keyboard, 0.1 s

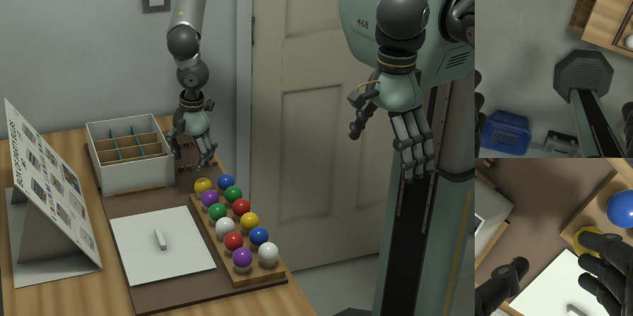R -116 879 1485, -7 100 3, 89 7 -45, 46, tips 0 -33 145, 23 31 146, 0 31 147, -23 31 146. L 248 567 989, 1 100 0, -55 0 84, 126, tips 0 76 145, 23 -74 147, 0 -74 147, -23 -74 147. Base. Camera 1014, 0 51 86, 100 0 0

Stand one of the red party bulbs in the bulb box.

R> d17 s16 q3 j1
